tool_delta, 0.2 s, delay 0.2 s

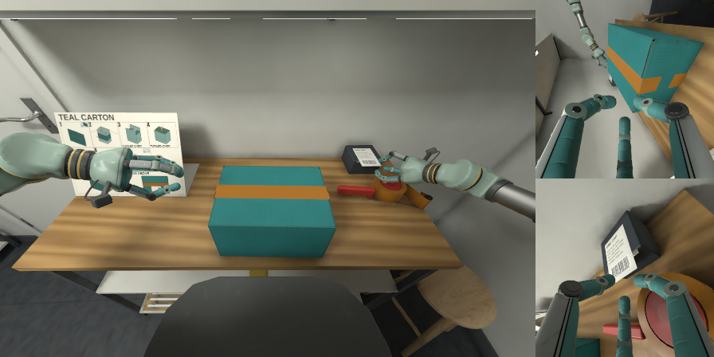R 425 472 534, -36 53 77, 23 85 -48, 32, tips 0 -24 146, 20 11 146, -21 12 146. L -218 318 327, 87 42 24, -22 78 -59, 30, tips 0 23 147, 20 -11 147, -20 -11 147. Base. Head 0 45. Camera 1368, 0 71 71, 100 0 0

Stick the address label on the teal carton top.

R494503528500499500495t500502500i499500500m502499500 L500500500500500500501t500500500i500500500m500500500 B500500500 E499500
